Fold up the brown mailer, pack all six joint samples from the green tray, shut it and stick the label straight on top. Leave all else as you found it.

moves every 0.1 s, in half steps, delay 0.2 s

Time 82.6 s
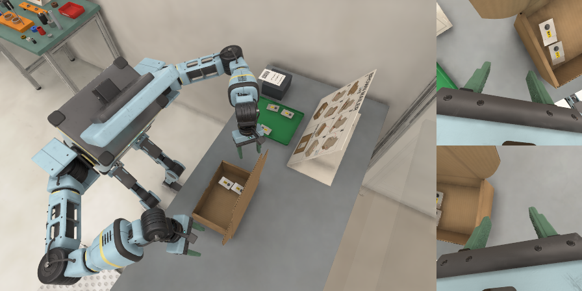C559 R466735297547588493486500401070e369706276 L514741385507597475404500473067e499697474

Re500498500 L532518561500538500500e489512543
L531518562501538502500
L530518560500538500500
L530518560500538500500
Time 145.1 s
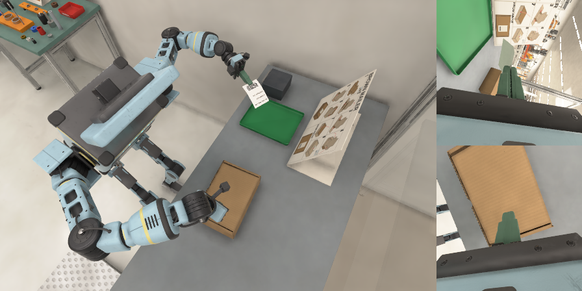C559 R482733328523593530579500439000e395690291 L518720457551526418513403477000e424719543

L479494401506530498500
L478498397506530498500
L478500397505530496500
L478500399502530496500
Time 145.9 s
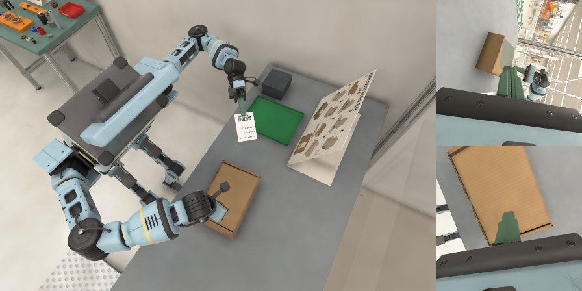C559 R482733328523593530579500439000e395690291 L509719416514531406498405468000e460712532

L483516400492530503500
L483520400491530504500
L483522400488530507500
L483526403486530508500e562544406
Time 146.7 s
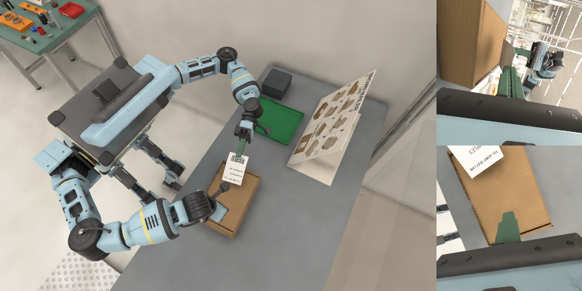C559 R482733328523593530579500439000e395690291 L501728371466517408493401485000e493718497

L497542465494512505500e499562448
L502546489e492550476
L503544500e488540494
L501528504500500500500
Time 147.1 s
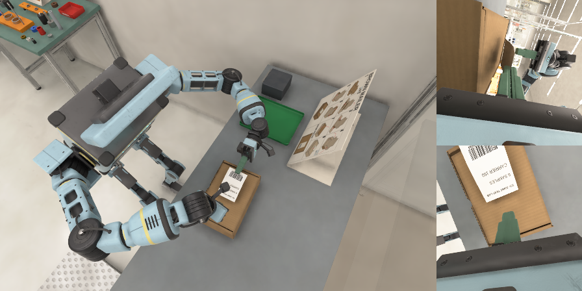C559 R482733328523593530579500439000e395690291 L500736359453509412496400492000e496734479

hold
L500500500
hold
R502502506
R517512532
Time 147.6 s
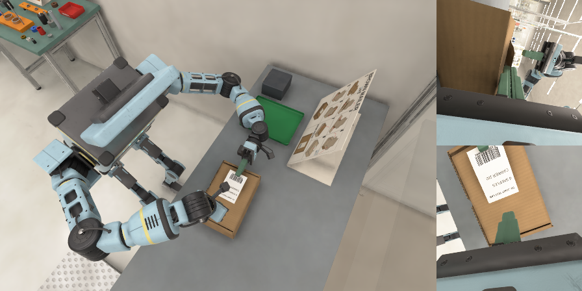C559 R482733328523593530579500439000e395690291 L500741360453509412496400492000e495739478

R532524563500502500500
R539532576
R537532570e543508538
R522536543e528510524
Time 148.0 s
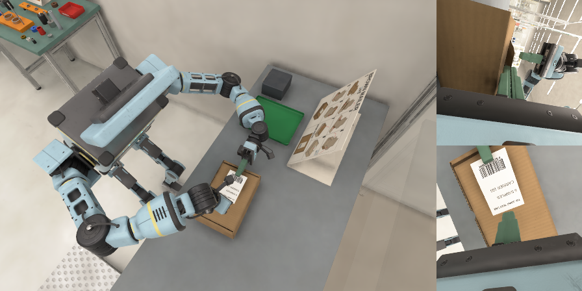C559 R487736337523593529579500438000e399691295 L500741360453509412496400492000e495739478

R508538517e509514506
R501534502
R500524500
R500516500
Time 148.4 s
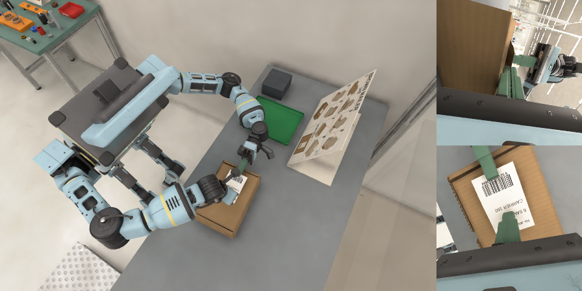C559 R491744344523593529579500438000e406694300 L500741360453509412496400492000e495739478

hold
hold
L500498500
L500496500500500500513e498506497
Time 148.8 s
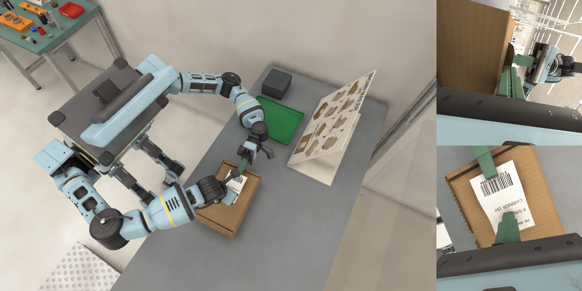C559 R491744344524592530578499438000e406695299 L500741360453509412496400492000e495739478

L500496500
hold
hold
L504502505
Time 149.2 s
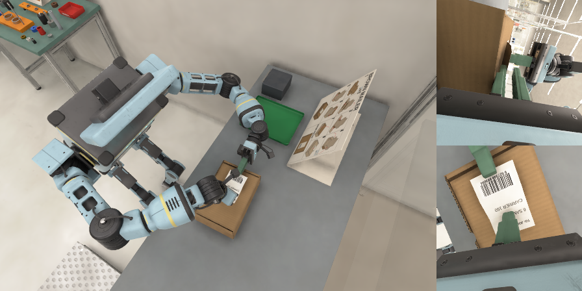C559 R491744344524592529578499438000e406695299 L500740360453509412495400493013e494740478

L520496537e491510522
L542490573e481520539
L552484591e481518544
L549480583
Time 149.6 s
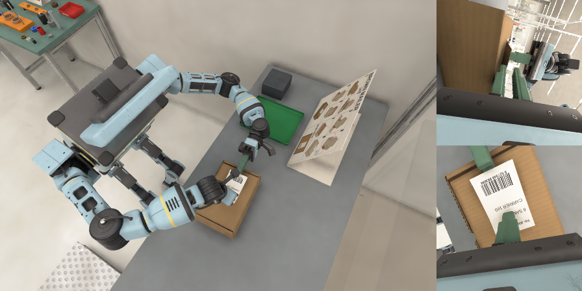C559 R491744344524592530578499438000e406695299 L503739365453509412496400492013e494740480

L530486550
L510494517
hold
hold
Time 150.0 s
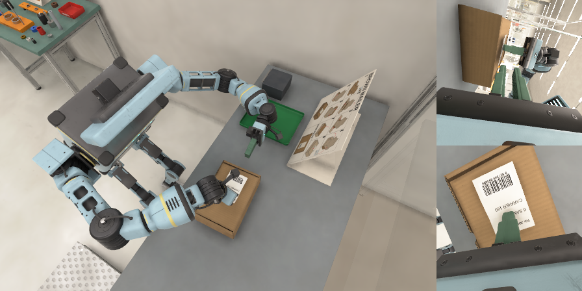C559 R491744344524593529578499438000e406695299 L510735379453509412495400492013e491742488

hold
hold
L504500499
L506502498
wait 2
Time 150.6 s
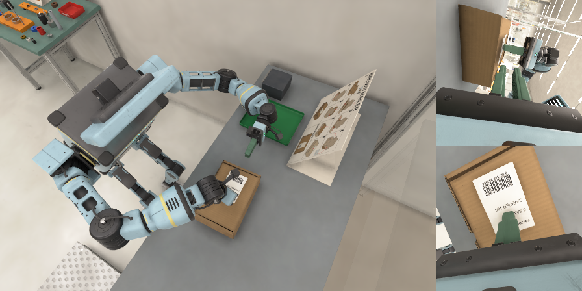C559 R491744344524593529578499438000e406695299 L510735379453509412496400492013e491742488

hold
R500500500
R501486502
R504480505 L500500500
R505484514
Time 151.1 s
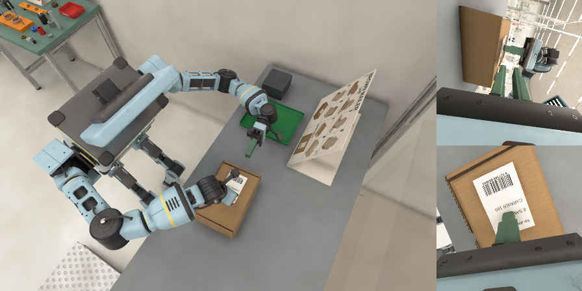C559 R491744344524593529579500438000e406695299 L511736379453509412496400492013e491742488

R518496534
R527506547
R520514537
R508518514
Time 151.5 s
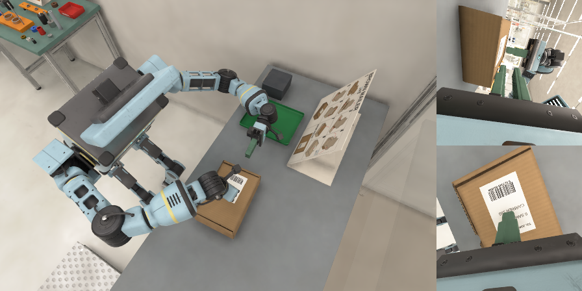C559 R492741347523593529579500438000e408694302 L511736379453509412496400492013e491742488

R500520500e499504498
R499518498e498504497
R499516498e499502498
R499514498
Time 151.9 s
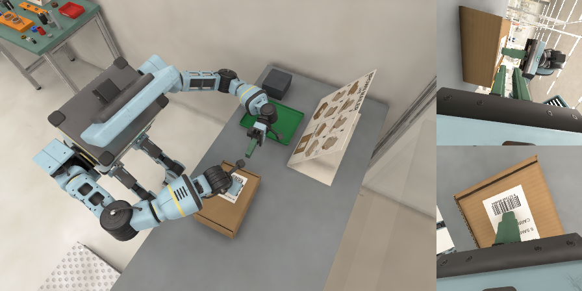C559 R495744353524593529579500438000e411695306 L511736379453509412496400492013e491741488

R499500498
R500486500
R502480506
R505486514
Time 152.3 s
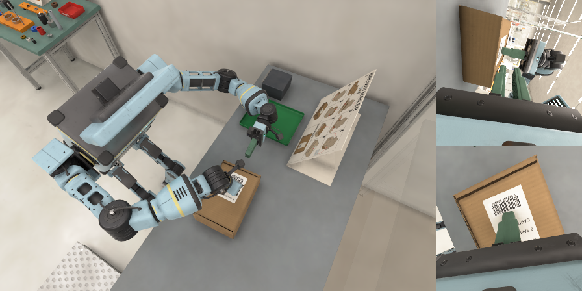C559 R495744353524593529579500438000e411695306 L511736379453509412496400492013e490741488

R518498534
R529506549
R521514539
R508516514
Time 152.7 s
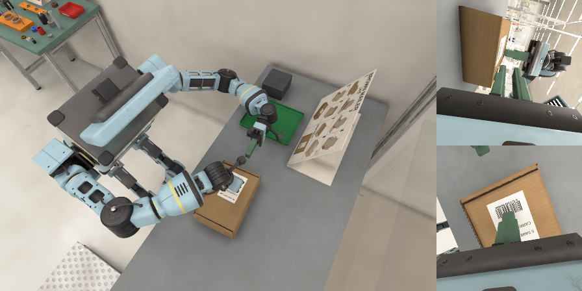C559 R497742356523593529578500438000e413694309 L511736379453509412496400492013e491741488

R499518498
R499518498
R499516498
hold
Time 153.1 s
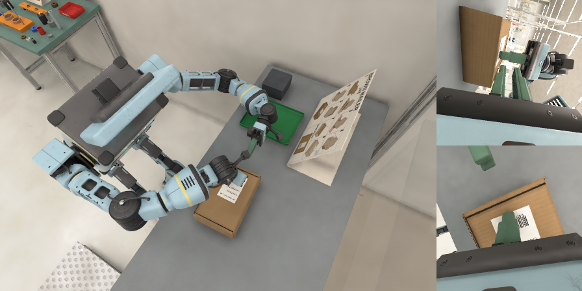C559 R500744361524593529579500438000e416696313 L511736379453509412496400492013e491741488

hold
hold
R499488498e498486504 L506490508500500500537
R496462491500500503540e495470504 L510480517
R480450463500500500540 L511472522
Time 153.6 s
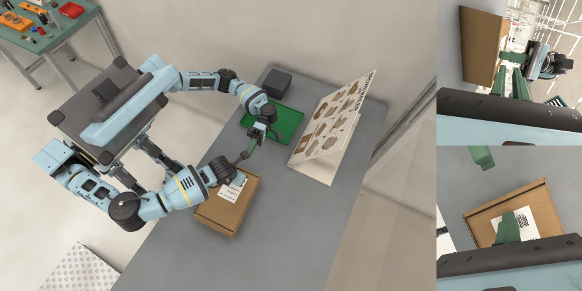C559 R500744361524592530579499438000e416696312 L511736379453509412496400492013e490741488

R459462428500500500540 L510472520e500496503
R451476407500500500540 L510476517e497504500
R450478405500500500540 L510478517
R450478410500500500540 L507486512
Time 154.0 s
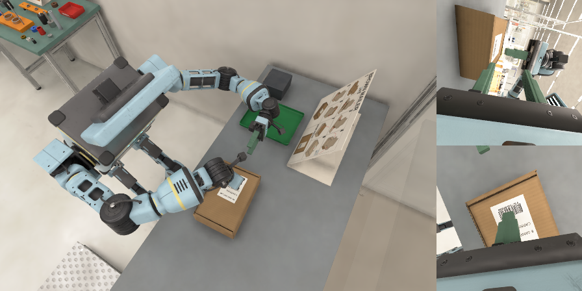C559 R495737353524593529578500438000e411691307 L513731383453509412495400492050e491740490

R450476410500500500540
R451478407498500501535e442492456
R451478407e444490462
R450476410e443500463
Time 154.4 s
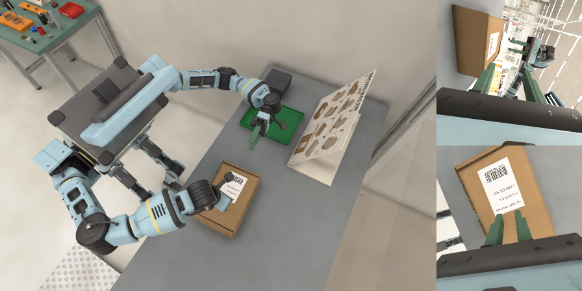C559 R485732333524592529578499438029e398690294 L514727385453509412496400492050e490740490

R454478415e447498469
R471488444e470500483
Re492498496
hold
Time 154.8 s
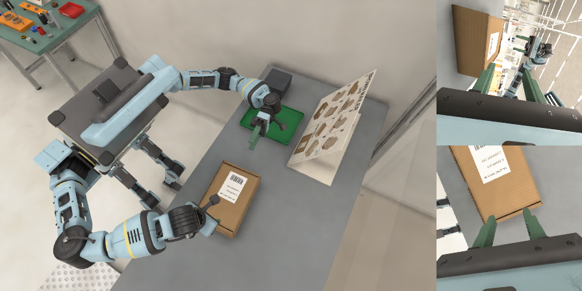C559 R474727314524593529578499438049e386689286 L514727385453509412496400492050e490740490

hold
hold
L500500500
hold
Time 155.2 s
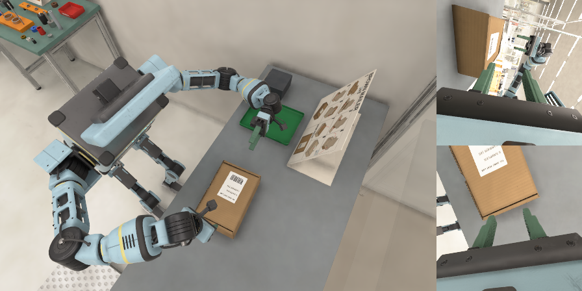C559 R473726311523593529578500438049e385689285 L514728385453509412496400492050e491740490

L498500501
hold
hold
hold
hold
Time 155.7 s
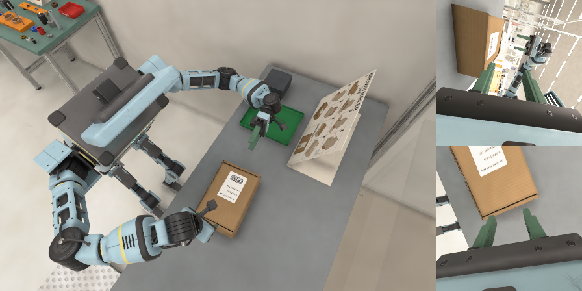C559 R473726311523593529578500438049e385689285 L514727385453509412496400492050e490740490

hold
hold
hold
hold
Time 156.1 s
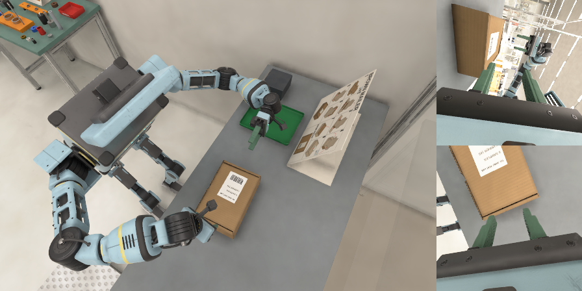C559 R473726311523593529578500438049e385689285 L514727385453509412496400492050e490740490

hold
hold
hold
hold
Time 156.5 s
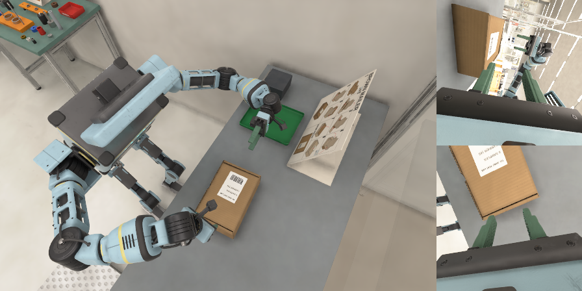C559 R473726311523593529578500438049e385689285 L514727385453509412496400492050e490740490

done
